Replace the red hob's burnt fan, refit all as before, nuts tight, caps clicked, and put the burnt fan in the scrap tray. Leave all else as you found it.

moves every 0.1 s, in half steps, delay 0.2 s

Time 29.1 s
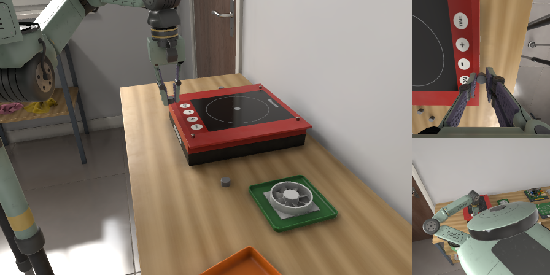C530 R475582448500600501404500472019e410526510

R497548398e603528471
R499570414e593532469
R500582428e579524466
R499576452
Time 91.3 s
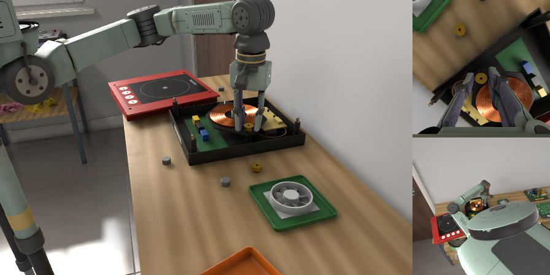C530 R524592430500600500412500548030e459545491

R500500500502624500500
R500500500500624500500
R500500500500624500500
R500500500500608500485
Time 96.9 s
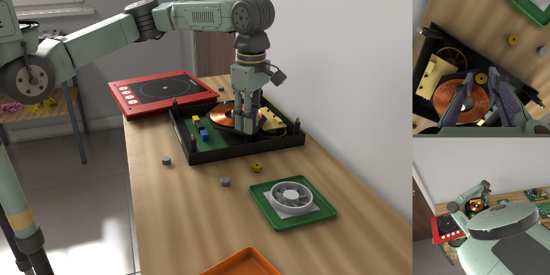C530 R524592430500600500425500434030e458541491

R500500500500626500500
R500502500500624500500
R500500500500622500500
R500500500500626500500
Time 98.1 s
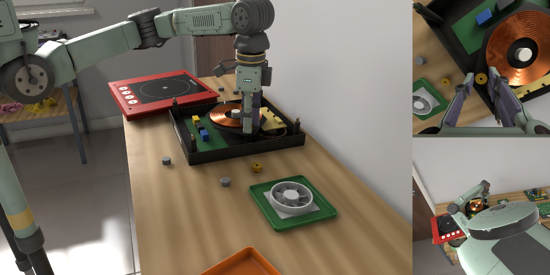C530 R524592430500600499526501597030e459547491

R500500502500386500500
R500500502500376500500
R500500502500376500500
R500500502500376500490
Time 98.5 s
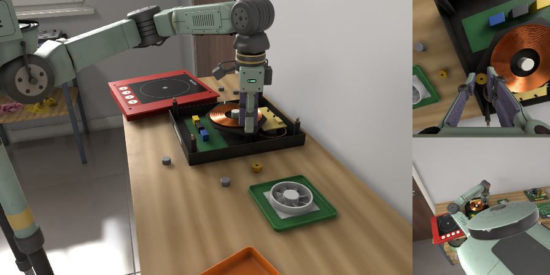C530 R524592430500600500493500600022e459545491

R500500502500374500500
R500500502500374500500
R500500502500376500500
R500500502500376500500
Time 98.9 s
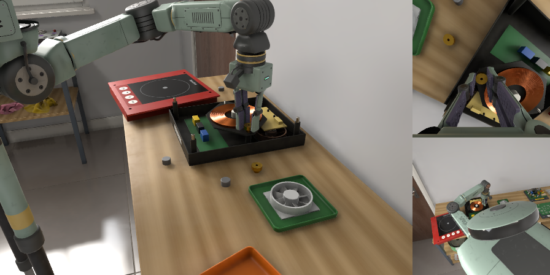C530 R524592430500600500418500557022e458542491

R498500502500372500500
R498500502500374500500
R498500502500374500500
R498500500500376500500e494482498
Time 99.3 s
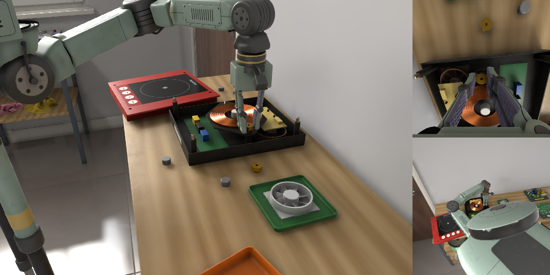C530 R525592430500600500404500472022e457537490

R498500500500376500500
R498500500500374500500
R498498500500372500500
R498498500498374500500
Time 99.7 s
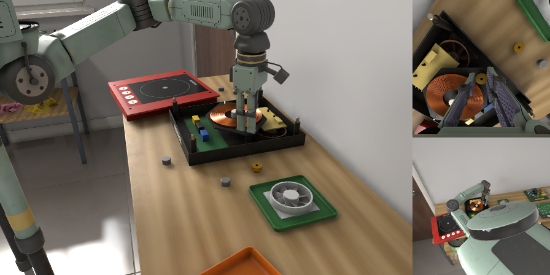C530 R525592430500600500461500408022e456533490

R498498500500376500500e498496500
R498498500500376500500
R500498500498376500500e500502502
R500498500500374500500e502506502
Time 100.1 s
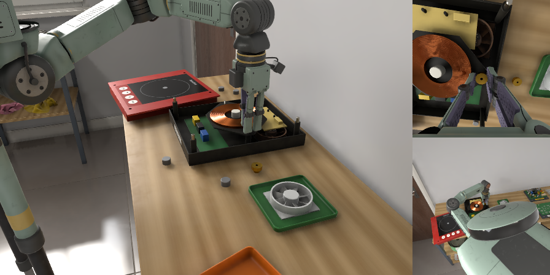C530 R524592430500600500548500412022e455528489

R500498500500376500500
R500498500498378500500
R500498500500376500500
R500498500500382500500
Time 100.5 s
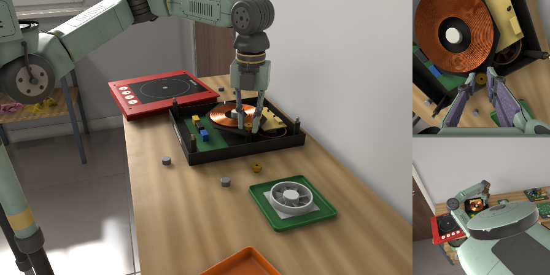C530 R524592430500600500598500482022e455528489

R500498500500426500500
hold
hold
R502498500500500500500
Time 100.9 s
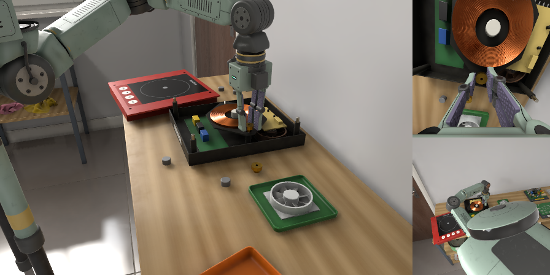C530 R524592430500600500588500547022e454522487

R502498500500508500510
R502498500500550500508e504520508
R500500500500594500500
R498502500500620500500
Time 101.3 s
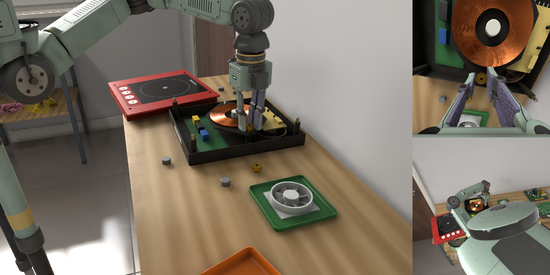C530 R524592430500600500590500543025e454522487

R500502500500624500500
R500500500500624500500
R500502500500626500500
R500500500500622498500
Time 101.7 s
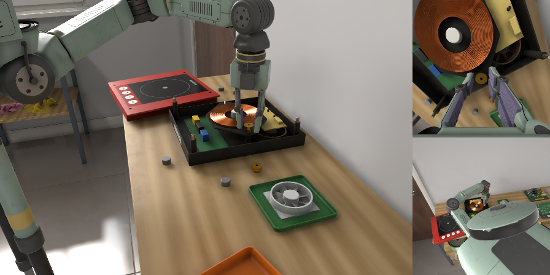C530 R524592430500600500592500461030e455528489

R500500500500624498500
R500500500502626500500
R500502500502626500500
R500500500500624500500e506532504
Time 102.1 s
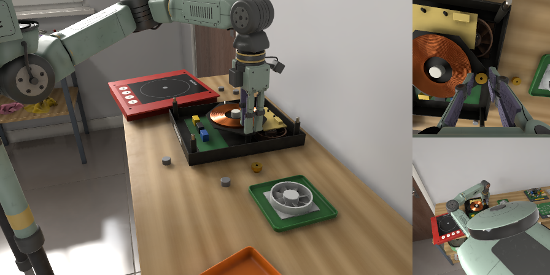C530 R524592430500600500528499404030e456534490

R500500500500626500500
R500500500500624500500
R500500498500624500500
R500502500500622500500
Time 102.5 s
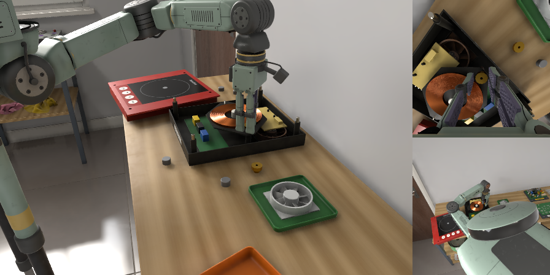C530 R524592430500600500442500419030e457540491

R500500500500624500500
R500500500500624500500
R500500500500626500500
R500500500500626498500
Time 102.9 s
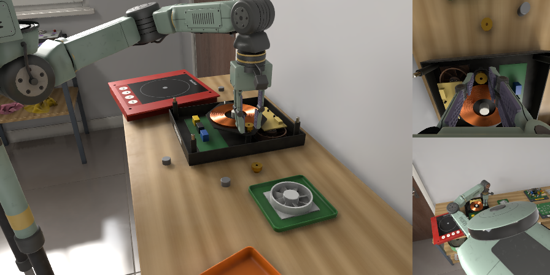C530 R524592430500600500400500493030e458543491

R500500500500624498500
R500502500500626500500e500500500
R500502500502624500500e500488498
R500500500502622500500
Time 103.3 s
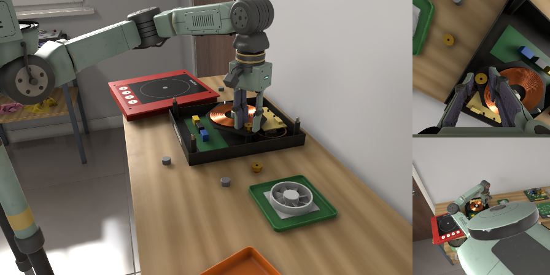C530 R524592430501600499433501574030e459546491

R500500500500622500500
R500500500500624500500
R500500500500606500485
R500500500500528500500
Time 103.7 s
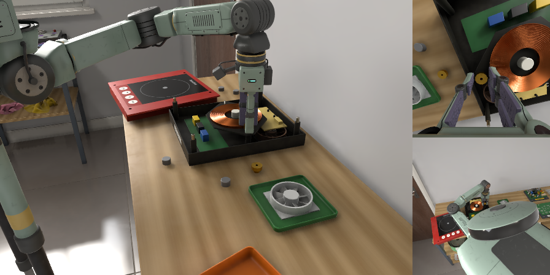C530 R524592430500600500516500599030e459546491

R500500500500446500500
R500500500500398500500
R500500500500388500500
R500500500500388500500
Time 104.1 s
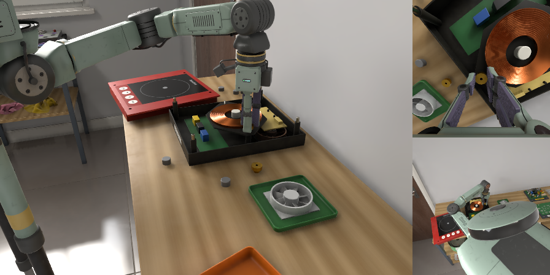C530 R524592430500600500520500598023e459547491

R500500500500386500490
R500500500500386500500
R500500500500388500500
R500500500500388500500
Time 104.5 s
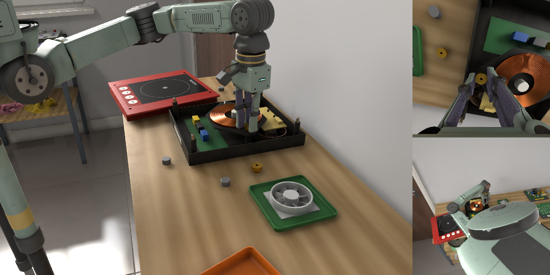C530 R524592430500600500443500582022e458543491

R500500500498388500500
R500500500498390500500
R500500500500390500500
R500500500500388500500
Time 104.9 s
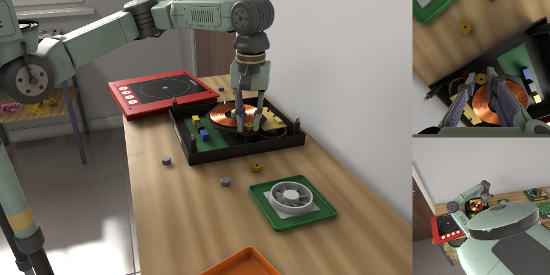C530 R524592430500600500401501516022e458540491

R500498500500388500500
R500498500500382500500
R500498500500380500500
R500496500500376500500
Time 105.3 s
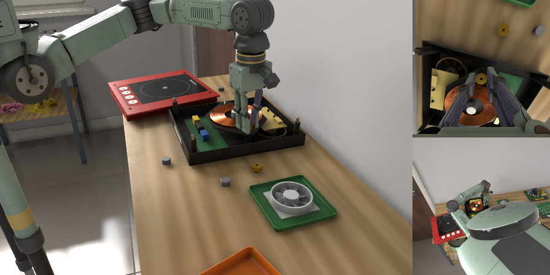C530 R524592430500600500414500449022e457535490

R500496500498374500500e494478496
R500498500498374500500
R500498502500384500500e500500500
R500498500500426500500
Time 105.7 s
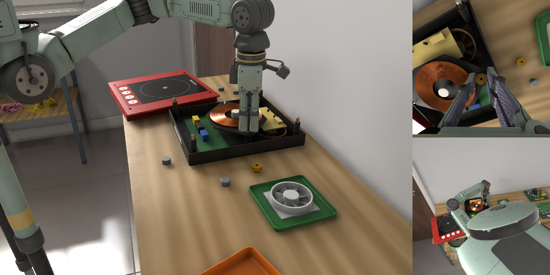C530 R524592430500600500496500400022e456530489

R500500500500472500500e502514504
hold
hold
R500480498500522500500
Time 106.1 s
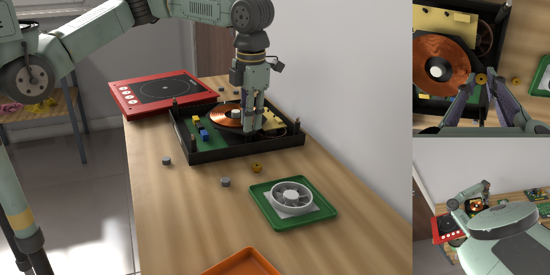C530 R524591430501600500540500408022e455530489

R504464492500548500500
R525472469500570500500
R546496443500582500500
R558520428502590500500
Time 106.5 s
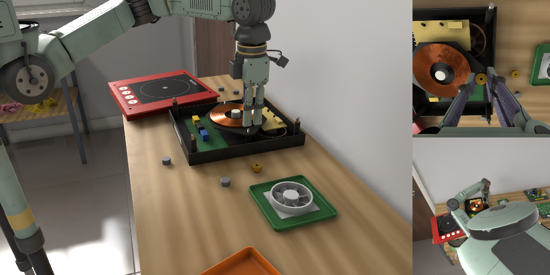C530 R525586429501600500519500402022e456530489

R556536428500590500500
R550554435500592498500
R544564447500592498500
R527560467500594498500
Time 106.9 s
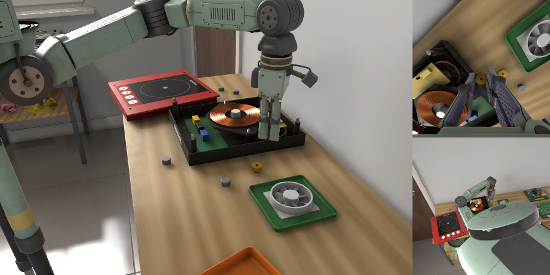C530 R536591415499600500457499410022e468535477

R512546486498588498500
R502530498498578498500
R500518500500560500500
R500508500500534500500
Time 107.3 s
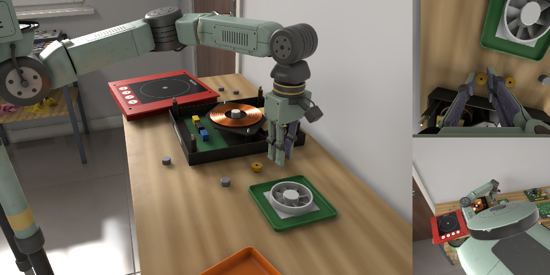C530 R541602409500600500411500455022e474544470

hold
hold
hold
R500502500500498500510
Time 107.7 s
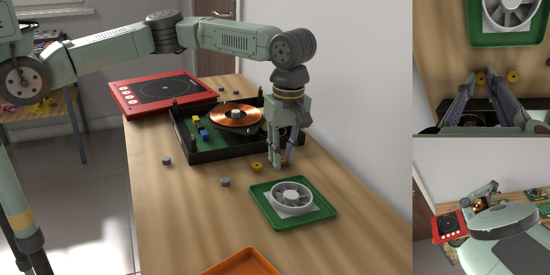C530 R541604409500600500403500475022e474546470

R500502500500500500509
R500502500500500500500
hold
R500486500500500500504
R498464502
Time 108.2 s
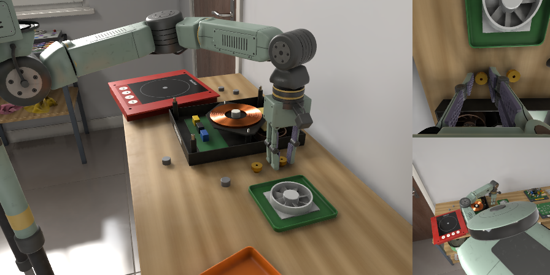C530 R541604409500600500403500475031e474546470

R489446520
R474440551
R460444577
R453454589
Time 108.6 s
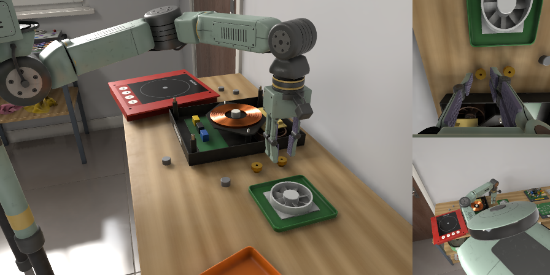C530 R540598410500600500403500475035e473542471

R451468595
R449480597
R447488598
R447494598
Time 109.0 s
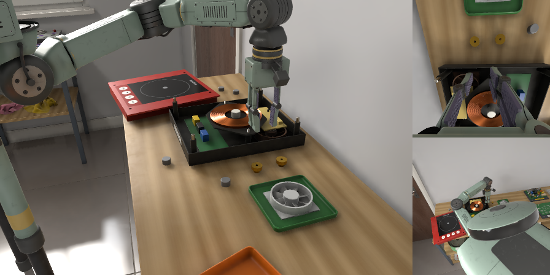C530 R531588428501600500403501475035e462537486

R453500585
R466510563
R481514537
R494508516
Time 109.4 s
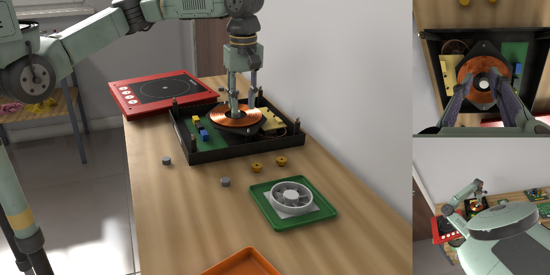C530 R521586448501600500403501475035e447537499

R498502504
hold
hold
hold
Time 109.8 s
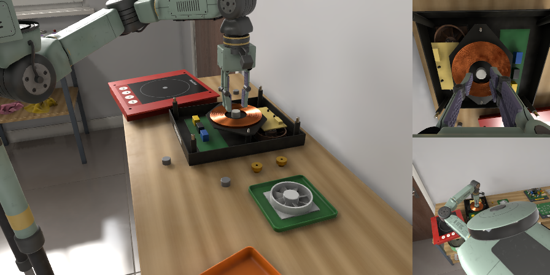C530 R518588452500600500403500475035e443538502

R500512500
R500522500500500500497
R500522500
R500514500
R500506500
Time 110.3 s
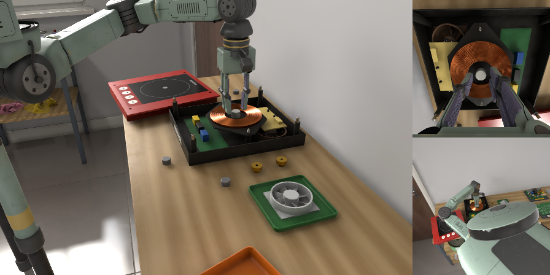C530 R518590452500600500403500475034e443539502

hold
hold
R500500500500500500480
hold
hold
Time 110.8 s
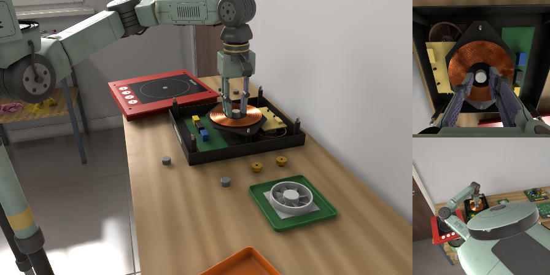C530 R518592453500600500403500475032e443540502

hold
hold
hold
hold
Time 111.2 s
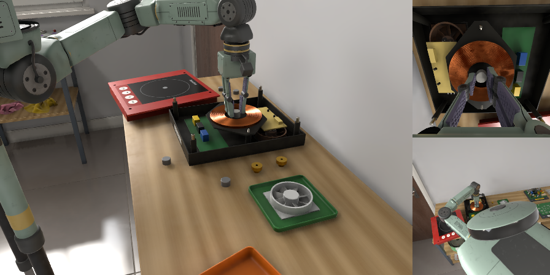C530 R518592453500600500403500475022e443540502

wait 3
R498500498
hold
R498498498
R498494498
R498490498
R498484498
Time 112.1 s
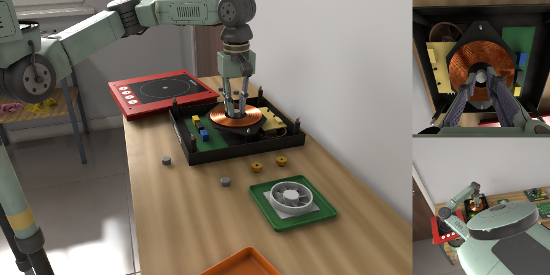C530 R518592453500600500403500475022e443540502

R498486500
hold
hold
hold
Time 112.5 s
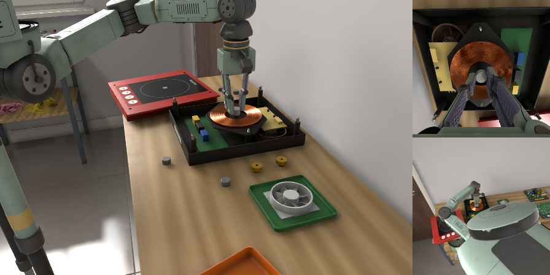C530 R518590452500600500403500475022e443539502

R502484512
R503472530
R504478566
R505496596
R507508614e467520523
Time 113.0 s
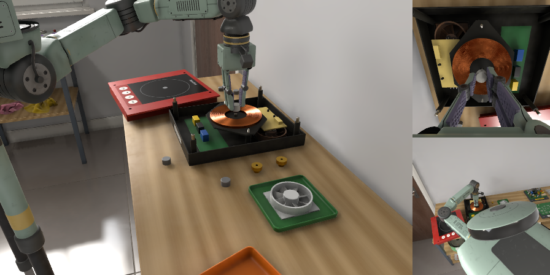C530 R518587455500600500403500475022e442538502

R507514616
R507520614
R507528612
R507542606
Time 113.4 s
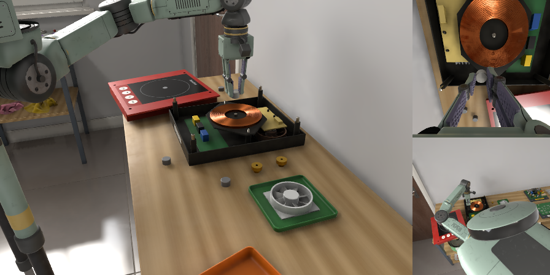C530 R519588477500600499403500475022e435541507

R507554592
R506556566
R503548536
R502532514
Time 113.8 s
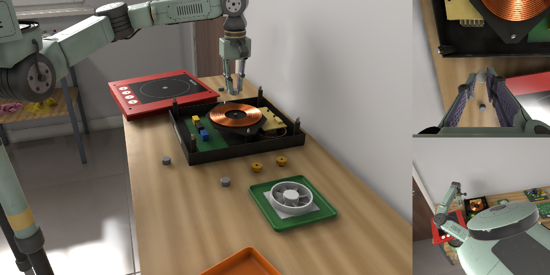C530 R521596499500600499403499475022e432546509

R500518504
R500508500
hold
hold
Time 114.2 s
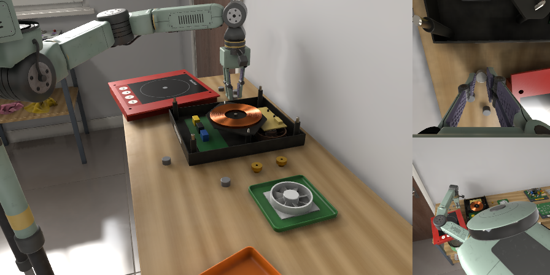C530 R521603504500600500403500475022e431549510

R500502498500500500510
R500502498500500500509
hold
hold
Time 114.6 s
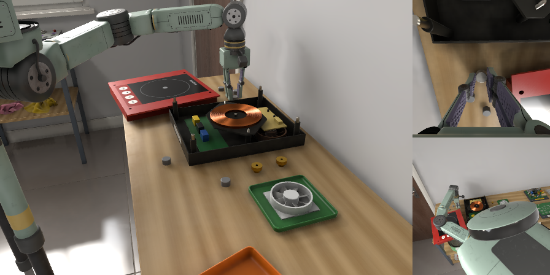C530 R521603504500600500403500475023e431549510

R500488500500500500504
R500466500
R496448484500500500521
R487442456
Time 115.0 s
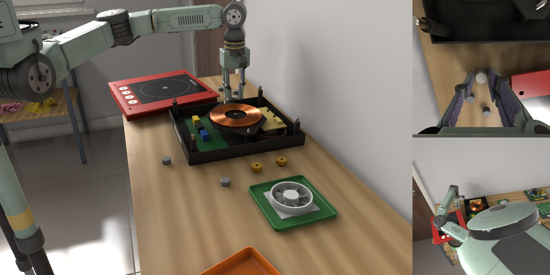C530 R521603504500600500403500475031e431549510

R480446427
R475460411500498500500
R473476401
R473486397
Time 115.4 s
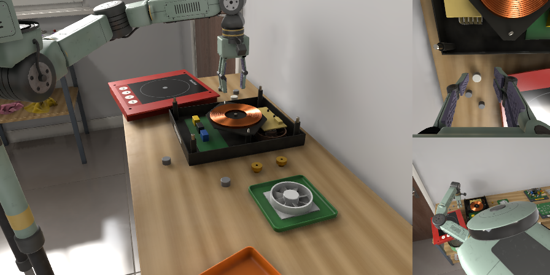C530 R519592496501600500403501475052e430543509

R473492395
R471498397
R471502397498498502500
R473504397
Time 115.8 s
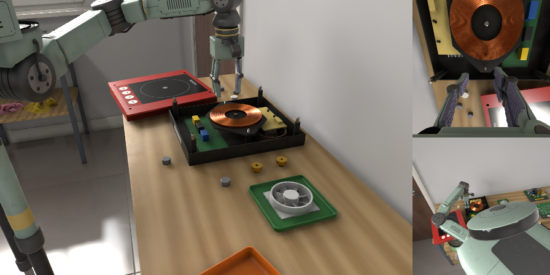C530 R513588475501600501403501474052e430540509

R477506411
R482510431
R489510462
R494508484
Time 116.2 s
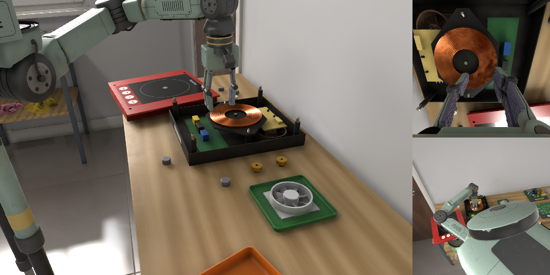C530 R507589454500600500404500473052e434538506

hold
hold
hold
hold
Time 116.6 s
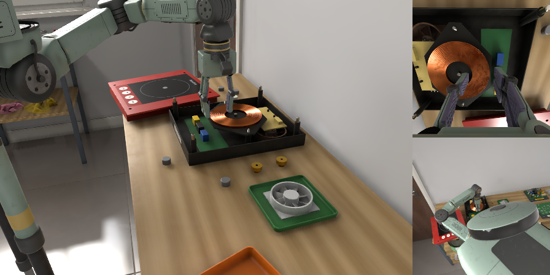C530 R506590449500600500404500473052e436538506

R502512498e506514500
R502522498
R502524498
R500516498
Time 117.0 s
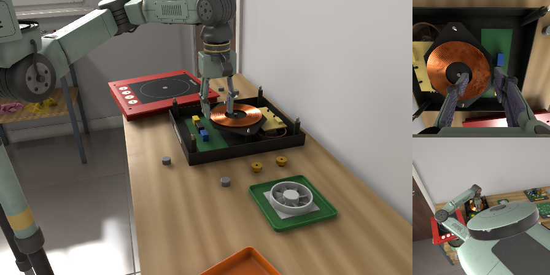C530 R506592449500600500404500473052e436539506

hold
R500502500
hold
R500500502500500500476
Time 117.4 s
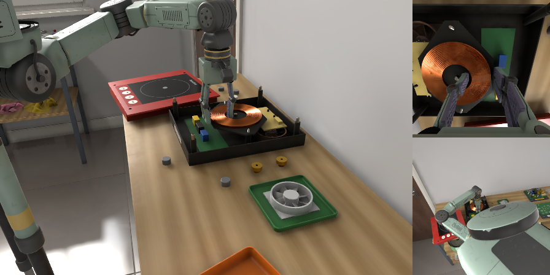C530 R506594449500600500404500473052e437541506

hold
hold
hold
hold
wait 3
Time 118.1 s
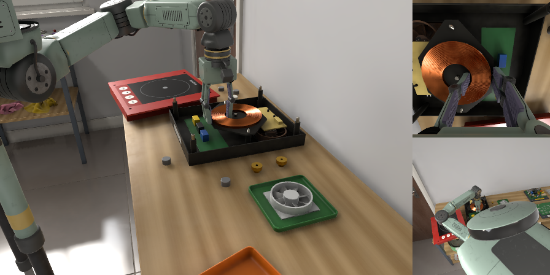C530 R506594449500600500404500473043e437541506

hold
hold
hold
hold
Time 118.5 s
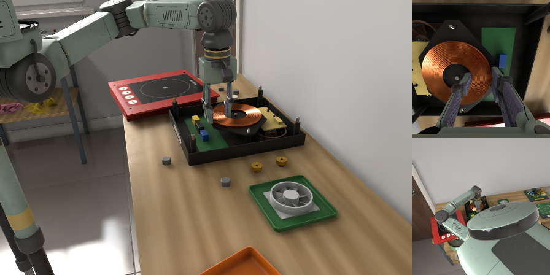C530 R506594449500600500404500473040e437541506

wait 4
R500488500
R500466500
R487454518
R469458547
